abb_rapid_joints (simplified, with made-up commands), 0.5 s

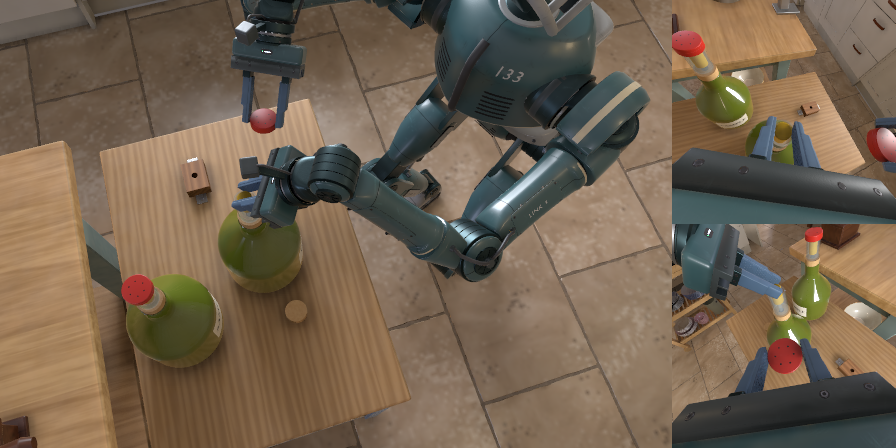R joints 69 40 -27 118 -106 97 21, 480 -151 335, 59 47 -66, 63 -78 0, 44. L joints 80 2 -38 74 -122 89 0, 588 -63 325, 42 -57 -71, -81 -59 0, 23. Torso joints 275. Base. Camera 722 306 1144, -24 -27 -93, -76 65 1
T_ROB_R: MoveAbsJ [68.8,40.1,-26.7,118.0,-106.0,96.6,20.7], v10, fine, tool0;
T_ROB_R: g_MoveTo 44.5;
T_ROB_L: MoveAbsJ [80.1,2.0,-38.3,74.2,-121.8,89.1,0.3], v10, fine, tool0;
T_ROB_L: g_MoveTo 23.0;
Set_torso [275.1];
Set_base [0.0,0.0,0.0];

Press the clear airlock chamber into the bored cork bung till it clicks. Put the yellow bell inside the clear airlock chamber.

T_ROB_R: g_MoveTo 36.0;
T_ROB_L: MoveAbsJ [80.1,2.0,-38.3,74.2,-121.7,89.1,0.3], v10, fine, tool0;
T_ROB_L: g_MoveTo 37.0;
Set_base [0.0,0.1,0.0];
